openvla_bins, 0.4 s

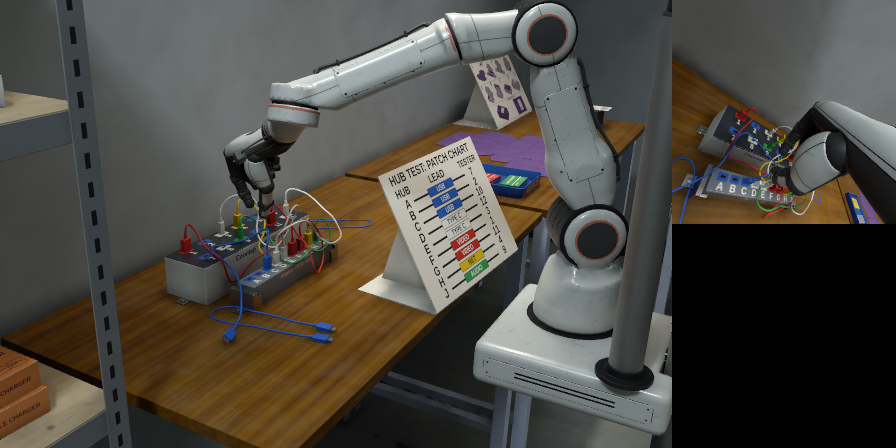R -158 -39 1457, 6 79 60, -67 -42 62, 11, tips 21 43 177, 22 89 178, 9 62 106, -14 57 94, -31 56 85. Base. Camera 1560, 1 -93 -36

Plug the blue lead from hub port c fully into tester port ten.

125 137 122 113 122 129 21 128 128 128 128 128 128 128 128 128 128 128 128 128 128 128 128 128 128
